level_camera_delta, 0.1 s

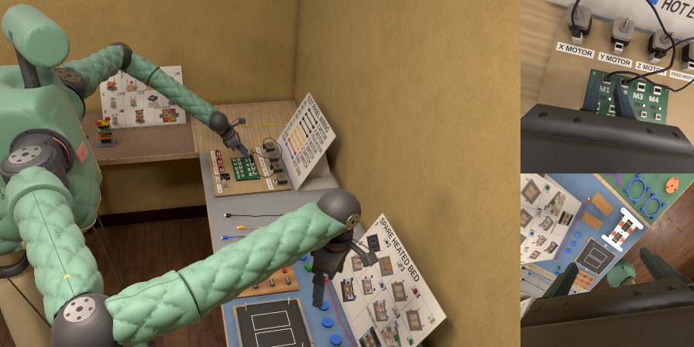R 165 813 757, 0 100 0, -49 0 -87, 110. L -49 1184 1902, 57 81 11, 18 0 -98, 25. Base. Camera 1246, 1 56 83, 100 -2 0

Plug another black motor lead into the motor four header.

R499499500 L501453489500507504500
